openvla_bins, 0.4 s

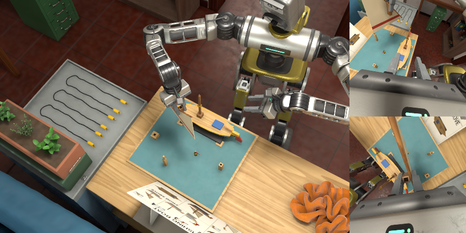R 23 -27 1563, 23 63 74, -83 52 -19, 22. L 290 -49 1527, -69 0 72, 41 -82 39, 40. Base. Camera 1681, -8 -46 -88

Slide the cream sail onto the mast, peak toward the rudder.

155 90 140 121 93 61 0 128 128 128 128 128 128 92 128 128 128
